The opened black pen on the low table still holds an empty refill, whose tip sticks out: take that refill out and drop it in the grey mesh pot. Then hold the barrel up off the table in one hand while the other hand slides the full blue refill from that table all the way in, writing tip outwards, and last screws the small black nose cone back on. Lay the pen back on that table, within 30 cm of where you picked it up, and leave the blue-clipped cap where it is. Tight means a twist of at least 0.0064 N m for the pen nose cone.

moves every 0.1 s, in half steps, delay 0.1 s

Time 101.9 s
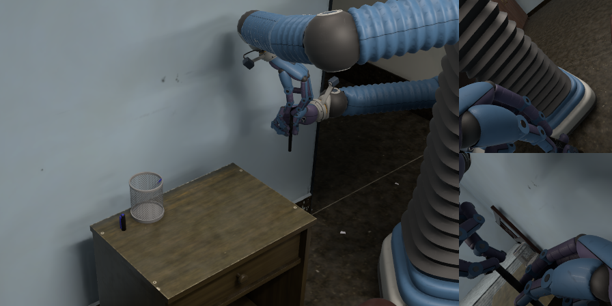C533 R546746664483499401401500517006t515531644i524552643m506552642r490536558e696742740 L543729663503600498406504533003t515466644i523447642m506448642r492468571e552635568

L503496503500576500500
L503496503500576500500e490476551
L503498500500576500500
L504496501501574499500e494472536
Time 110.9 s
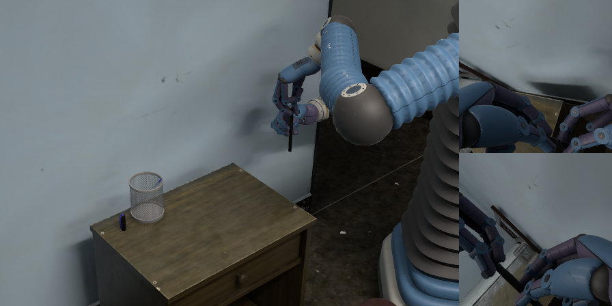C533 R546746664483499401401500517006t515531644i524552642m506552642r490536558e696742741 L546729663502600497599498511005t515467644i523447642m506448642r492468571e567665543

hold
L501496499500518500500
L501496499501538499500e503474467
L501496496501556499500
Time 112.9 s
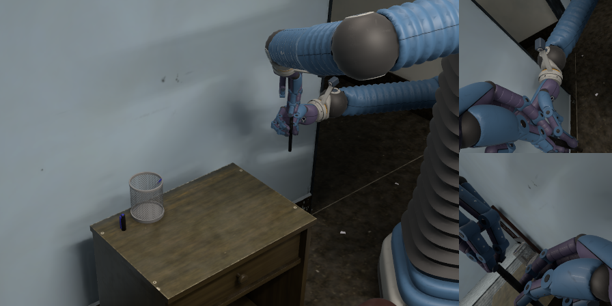C533 R546746663483499401401500517006t515531644i524552642m506552642r490536558e696742741 L544729661502600497468498405004t515466644i523447642m506448642r492468571e561630534

L499496504501574499500e486536547
L500498503501576499500
L499496504501576499500e478520564
L500498503500574497500
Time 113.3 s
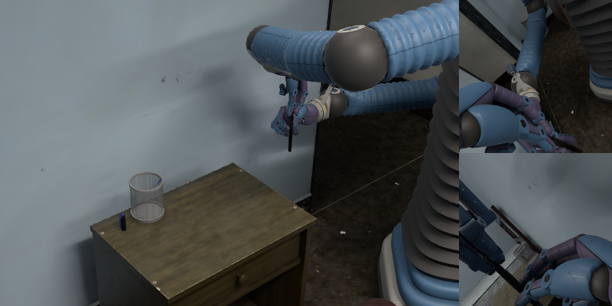C533 R545746663483499401401500517006t515531644i524552642m506552642r490536558e696742740 L544729662502600498425500434003t515465644i523447642m506448642r492468571e558636543

L499496504499574499500e477504572
L499496504500574500500
Rt502516499i499492496m499492495 L499496504501576499500e480494574
L500498503501576499500
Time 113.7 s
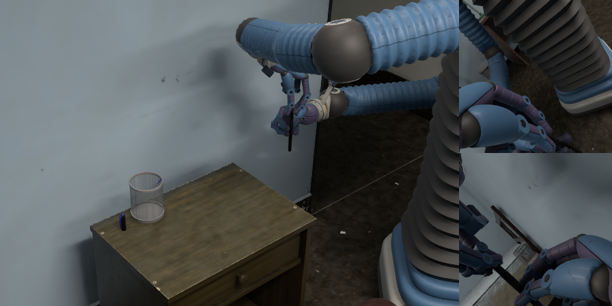C533 R545746664483499401401500517006t515531644i524552642m506552642r490536558e696742740 L543729662502600498402502481003t515465644i523447642m506448642r492468571e554636557

L500496503500574500500e483488571
L503498503500574500500
L502496504500574500500e487484564
L503498503500574500500
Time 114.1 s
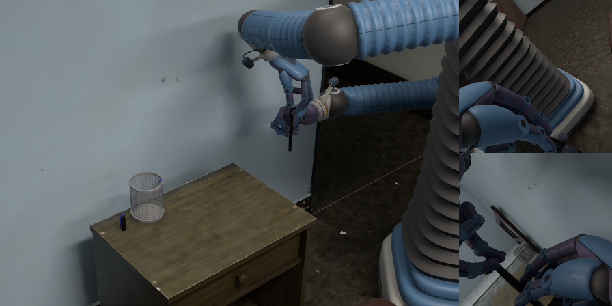C533 R546746664483499401401500517006t515531644i525552642m505552641r490536558e696742740 L543729663503600498406503535003t515465644i523447642m506448642r492468571e551633569

L503498503500574500500e490480554
L504496501501576499500
L504496501501576499500e493474543
L504496501501574499500
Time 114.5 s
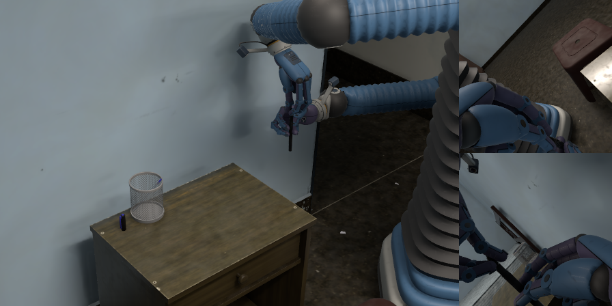C533 R546746664483499401401500517006t515531644i525552642m505552641r490536558e696742740 L544729664503600498438504578003t515465644i523447642m506448642r492468571e550629578

L503496500500566500500
L504496498500554500500e498478520
L503498497500536500500
L503496500500516500500
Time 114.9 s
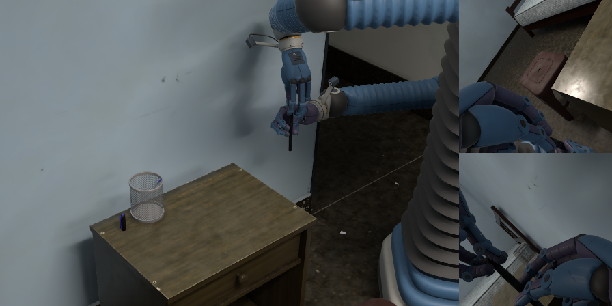C533 R545746664483499401401500517006t515531644i525553642m505552641r490536558e696742740 L544729664502600497477504597003t515465644i523447642m506448642r492468571e549623582

hold
hold
Lt500503500i500499500m500499500
L501496499
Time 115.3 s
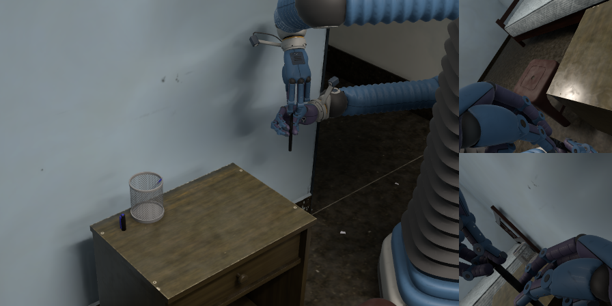C533 R546746664483499401401500517006t515531644i525552642m505552641r490536558e696742740 L544729664502600497480504598003t515466644i523447642m506447642r492468571e549623582

Rt501516499m500493497 Li500499500
Lt499503500i500499500m500499500
Lt499503500m500499500
Lt499503500i500499500m500499500
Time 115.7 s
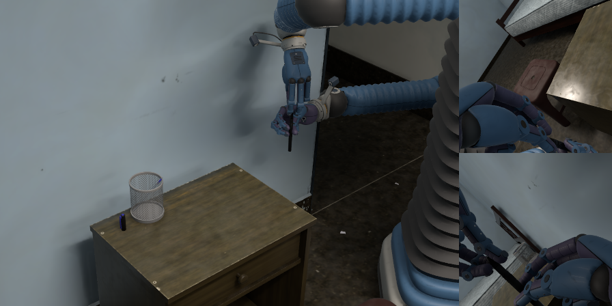C533 R546746664483499401401500517006t515532644i525553642m506552642r490536558e696742740 L544729664502600497480504598007t515468644i523445642m506446642r492468571e549623582

Lt500503500i500499500m500499500
Lt500503500i500499500m500499500
Lt500503500i500499500m500499500
Lt499503500i500499500m500499500
Lt499503500i500499500m500499500
Li500499500m500499500
Li500499500m500499500
Lt500501500i500499500m500499500
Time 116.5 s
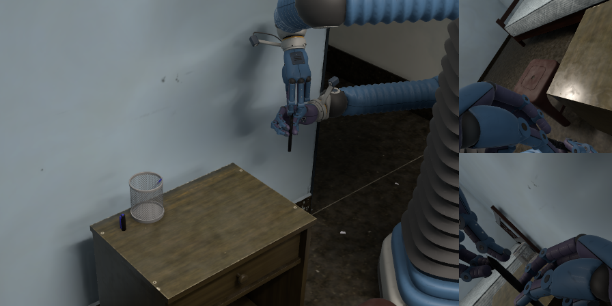C533 R546746664483499401401500517006t515532644i525553642m506553642r490536558e696742740 L544729664502600497480504598014t514473644i523443642m506444642r492468571e549623582

L501498499500492500500i500499500m500498500
L499498499500476500500i500499500
L499498499500456503500
L497496497500440503500e502526483
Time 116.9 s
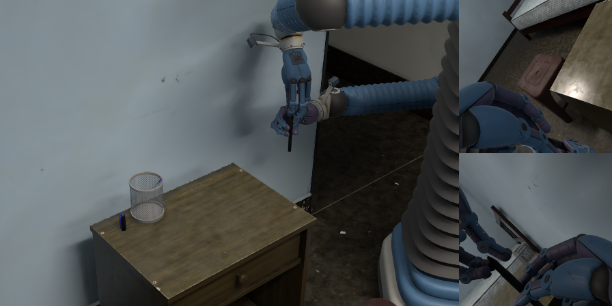C533 R546746664483499401401500517006t515532644i525553642m506553642r490536558e696742740 L544729664502600497464504593016t514473644i523442642m506442642r492468571e549626581

L498496496499432501500
L498496496499428501500
L500496497499428501500e507526466
L498496496500428503500
